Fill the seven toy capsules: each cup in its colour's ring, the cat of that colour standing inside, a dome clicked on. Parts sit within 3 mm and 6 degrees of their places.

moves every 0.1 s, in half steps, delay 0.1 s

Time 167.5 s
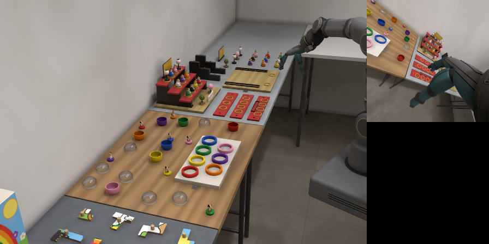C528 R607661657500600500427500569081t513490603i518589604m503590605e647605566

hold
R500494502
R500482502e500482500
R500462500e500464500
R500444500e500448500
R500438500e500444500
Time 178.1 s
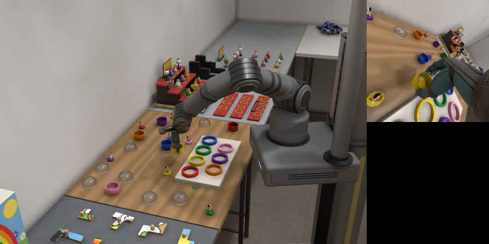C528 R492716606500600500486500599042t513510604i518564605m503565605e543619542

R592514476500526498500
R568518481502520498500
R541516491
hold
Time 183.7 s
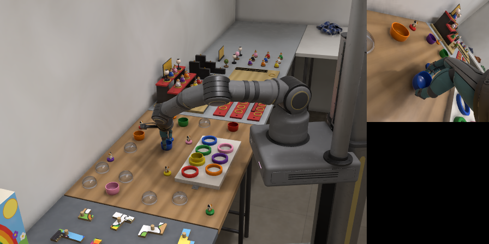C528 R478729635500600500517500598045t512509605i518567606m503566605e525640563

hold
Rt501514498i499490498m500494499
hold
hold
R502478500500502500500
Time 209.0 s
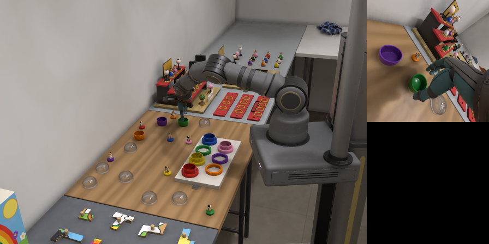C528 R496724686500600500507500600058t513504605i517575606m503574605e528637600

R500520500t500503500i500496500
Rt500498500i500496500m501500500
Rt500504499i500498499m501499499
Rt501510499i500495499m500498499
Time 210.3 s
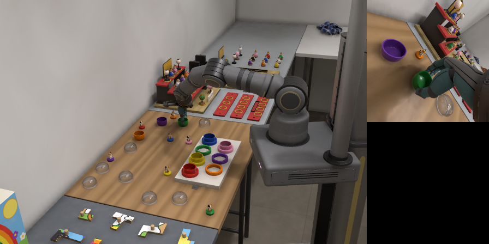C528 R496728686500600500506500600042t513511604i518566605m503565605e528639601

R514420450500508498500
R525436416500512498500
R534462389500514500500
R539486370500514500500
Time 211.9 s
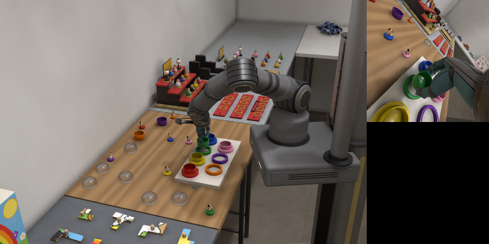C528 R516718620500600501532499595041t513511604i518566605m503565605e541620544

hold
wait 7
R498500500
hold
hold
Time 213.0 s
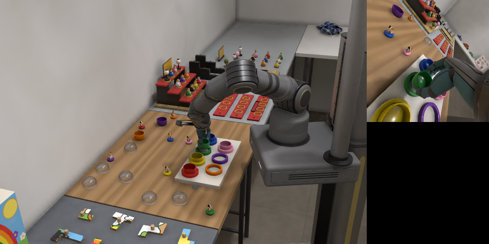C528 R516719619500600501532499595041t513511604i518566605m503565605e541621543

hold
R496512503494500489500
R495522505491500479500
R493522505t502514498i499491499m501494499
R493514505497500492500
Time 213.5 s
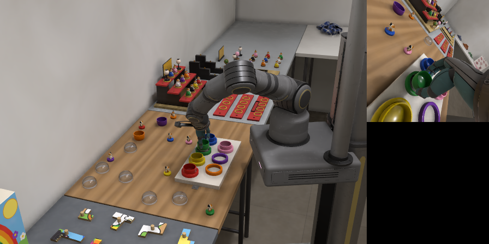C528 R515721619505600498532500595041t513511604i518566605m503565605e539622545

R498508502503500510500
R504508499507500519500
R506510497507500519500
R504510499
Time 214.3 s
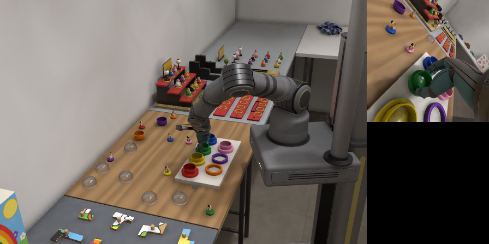C528 R516724619500600500532500595042t513511604i517566605m504565605e539624544

R498498500t500504500i500498500m500498500
Rt500499500i500501500m500501500
R498494500t500499500i500501500m500501500
R498482500t500498500i500502500m500502500
R495470505500498500500t500498500i500502500m500502500
R474466516500488500500t500494500i500505500m500507500
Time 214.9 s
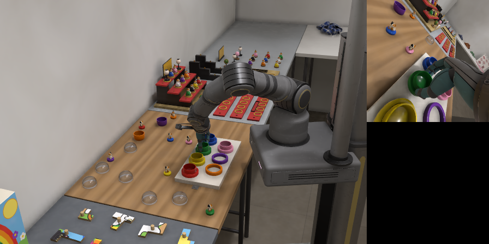C528 R515723619500600500532500595046t513509605i517568606m504567606e539623544

R448470531500478500500t500490500i500510500m500511500
R417480547500466500500t500492500
R399488560500460500500
R390496565500456500500
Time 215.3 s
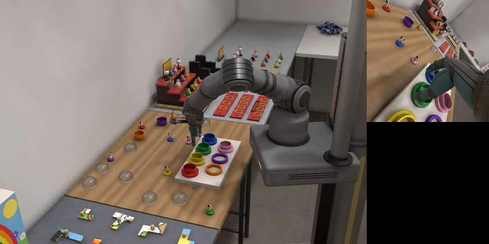C528 R506718624500600500519500598064t513501605i517578606m503578606e538621547

R386498566500456500500
R384500566500454500500
R384500566500454502500
R384500566500454502500
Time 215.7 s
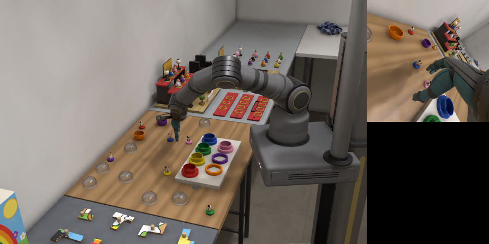C528 R487718635501600500493500600066t513500605i517579606m504578606e532623559

R386500566500454502500
R386500566500454502500
R386502566498454502500
R389506563498456502500
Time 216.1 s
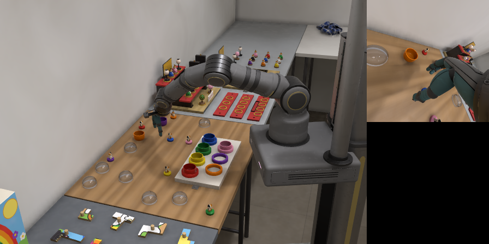C528 R467718646501600500467500595066t513500605i517579606m504578606e527627575

R395510558500460502500
R415518547500466502500
R436526535500472502500
R464522521498482502500
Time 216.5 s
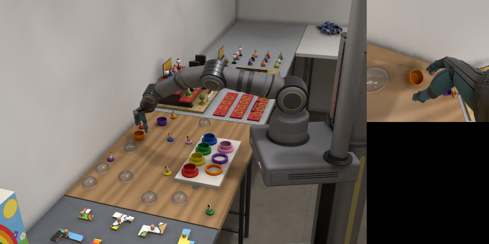C528 R451720655501600500447500585066t513500605i517579606m504578606e525638592

hold
hold
hold
hold
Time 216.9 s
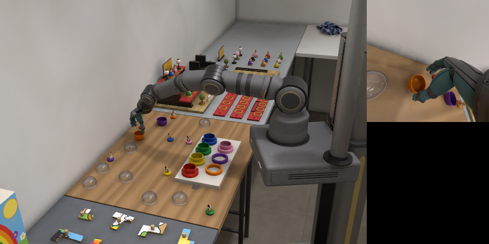C528 R448722657500600500442500582066t513500605i517579606m504578606e526645598

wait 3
R500500500
hold
hold
R500518500t500503500i500498500m500498500
R502534500t500508500i500493500m500492500
R502542500t500512500i500489500m500488500
R500534500t500512500i500489500m500488500
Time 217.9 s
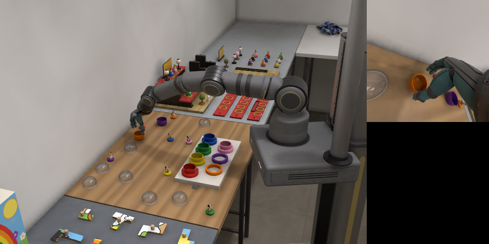C528 R448724657500600500442500582061t513502605i517576606m504576606e526647598

R500520500t500501500i501500500m500500499
Rt500505499i500497499m500499499
Rt501511499i500494499m500498499
Rt501514498i500491499m500495499
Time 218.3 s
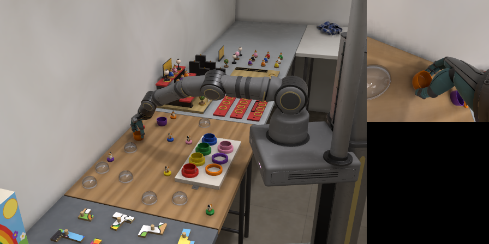C528 R448729657500600500442500582046t513510605i518569605m504569605e526651599

hold
R500500500t500513498i500490499m500494499
hold
hold
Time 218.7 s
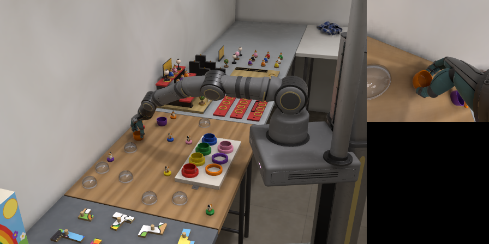C528 R448729657500600500442500582042t513513604i518568605m503567605e526651599

Rt501513498
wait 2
R502476498502502500500
R505454493502508500500
R521430479502516500500
R543426460500522500500
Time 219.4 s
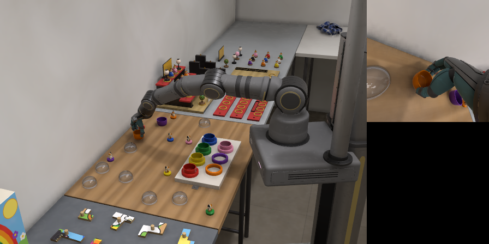C528 R448726657500600500443500582042t513513604i518567605m503567605e526648598

R566438435500528498500
R586458416500532498500
R599478406500534498500
R604490404500534500500
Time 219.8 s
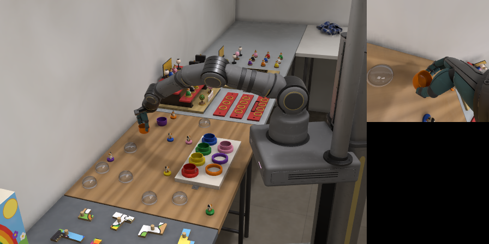C528 R457716648500600500456500590042t513513604i518567605m503567605e526631584

R604496402500534500500
R602498402500534498500
R602500402500536498500
R602500402500536498500
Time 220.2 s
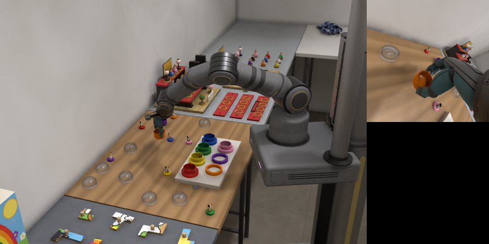C528 R474714631499600500474500597042t513513604i518567605m503567605e531622563

R604500402500534498500
R604500402500534498500
R602500402500534498500
R602500402500534498500
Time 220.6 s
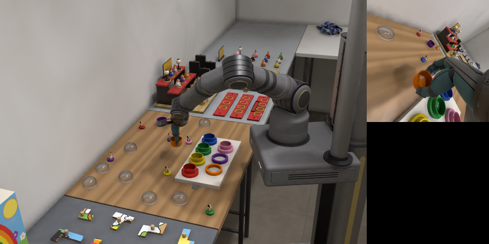C528 R491714615500600500493500600042t513513604i518567605m503567605e540619546

R602500402500534498500
R602502404500534498500
R597506407500534498500
R589512414500532498500
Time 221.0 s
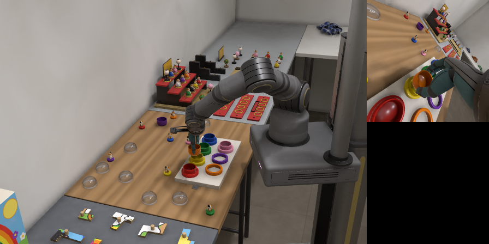C528 R509714598500600500513500599042t513513604i518567605m503567605e554616534

R573522430500528498500
R554530449500522498500
R531526472
hold
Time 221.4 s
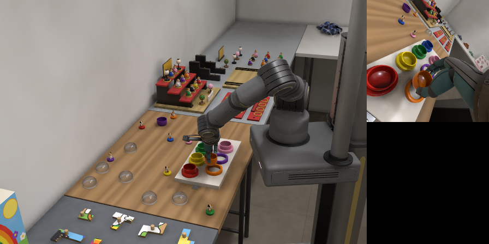C528 R522717586500600500529500596042t513513604i518567605m503567605e564617527

R504504497500502500500
hold
hold
hold
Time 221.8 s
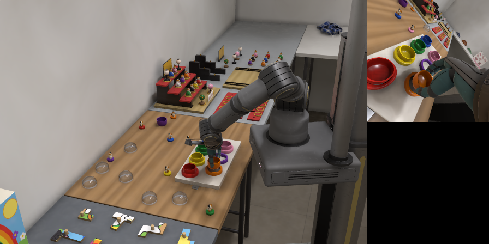C528 R524719584500600500532500595042t513513604i518567605m503567605e564618527

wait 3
R496512503494500489500
R494522503491500479500
R490522503
R492514503497500490500
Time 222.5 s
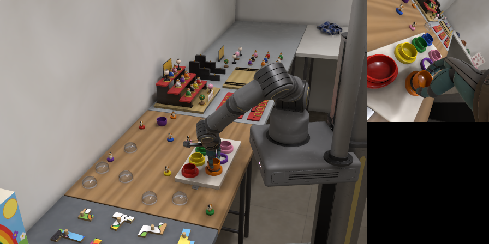C528 R524722584507600498532500595042t513513604i518567605m503567605e561618528

R498508500503500508500
R504508499507500519500
R506510499
R504510499504500512500
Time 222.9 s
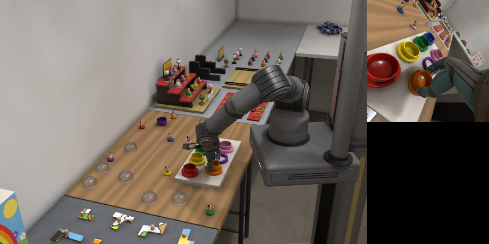C528 R523723584503600499532500595042t513513604i518567605m503567605e560620527

hold
hold
R500500502
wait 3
Rt501510499i499493500m500496500
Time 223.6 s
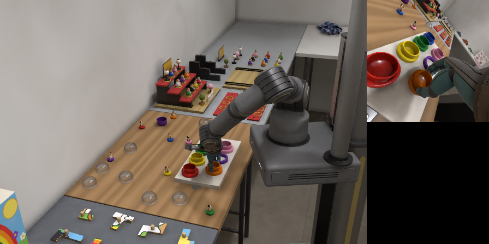C528 R524724584500600500532500595042t513513604i518567605m503567605e561621526

R500498502t500503500i500498500m500499500
R500496502t500499500i500501500m500501500
R498494502t500499500i500501500m500501500
R498482502t500499500i500502500m500502500
R495470509500498500500t500498500i500502500m500503500
R486466530500494500500t500494500i500506500m500506500
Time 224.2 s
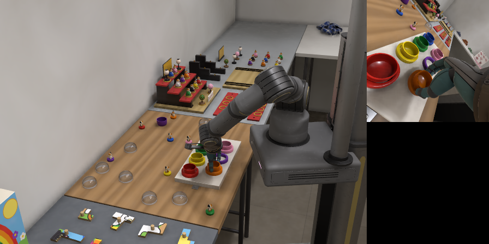C528 R524723584500600500532500595046t513511604i518569605m503568605e562620526

R469470559500490500500t500489500i500509500m500510500
R453480591500486500500t500491500m500508500
R444488610500484500500
R440494623500480500500
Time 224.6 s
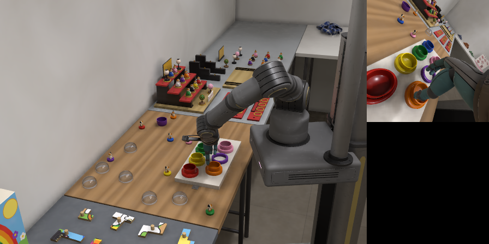C528 R520718592500600500528500596063t513502605i518577606m503577605e559617529

R438498627500480500500
R438500627500480500500
R438500625500480500500
R438500625500480502500
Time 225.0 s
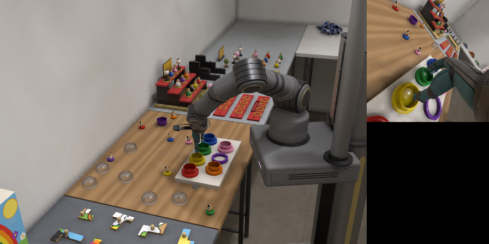C528 R509718612501600500517500599066t513500605i518579605m503579605e545619541

R438500625500480502500
R436500625500480502500
R436500627500480502500
R436500625500480502500
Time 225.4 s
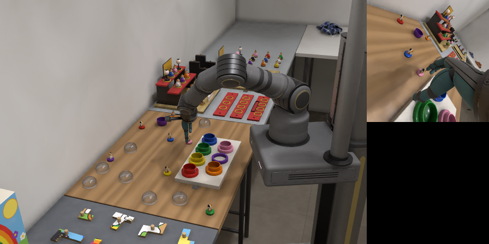C528 R500718630501600499507500600066t513500605i518579605m503579605e534620557

R438500625500480502500
R438500623500480500500
R438502625500480500500
R436502625500480502500
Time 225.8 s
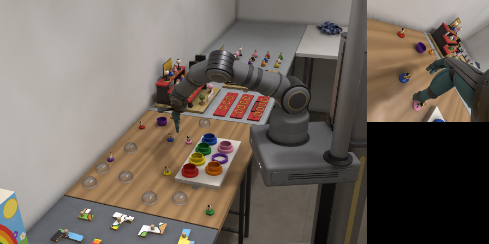C528 R488718654501600500494500600066t513500605i518579605m503579605e528624576

R436502623500480502500
R439504619500482502500
R442510611500482502500
R453520591500484502500
